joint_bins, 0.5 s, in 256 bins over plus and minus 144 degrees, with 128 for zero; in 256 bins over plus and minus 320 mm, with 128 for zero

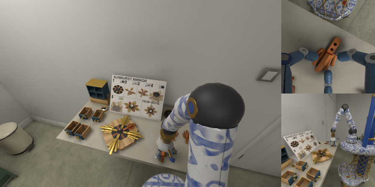R joints -7 18 1 140 -1 22 -67, 346 38 11, -1 0 -100, 26 96 0, 44, tips 0 -30 133, 25 15 133, -26 15 132. Torso joints 501. Base. Camera 25 155 717, 78 4 -63, 5 -100 0

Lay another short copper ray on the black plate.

128 130 128 128 128 126 128 40 128 130 127 126 126 127 131 126 127 128 128 128 128
